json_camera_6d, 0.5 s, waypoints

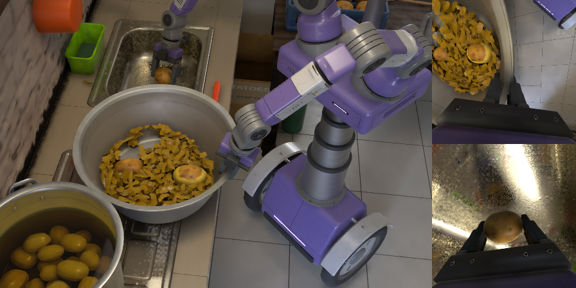R -193 -246 2118, -22 85 47, 86 40 -32, 73. L 31 72 1534, -25 55 80, 87 49 -6, 19. Camera 2184, 2 -65 -76
{"right": {"position": [-0.193, -0.246, 2.118], "rotation": [0.461, -0.336, 0.821, 0.861, 0.396, -0.321], "gripper": 0.073}, "left": {"position": [0.031, 0.072, 1.534], "rotation": [0.424, -0.681, 0.598, 0.871, 0.488, -0.061], "gripper": 0.019}}

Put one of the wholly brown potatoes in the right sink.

{"right": {"position": [-0.194, -0.232, 2.137], "rotation": [0.462, -0.339, 0.819, 0.859, 0.399, -0.320], "gripper": 0.049}, "left": {"position": [0.031, 0.071, 1.532], "rotation": [0.417, -0.683, 0.600, 0.877, 0.477, -0.066], "gripper": 0.000}}
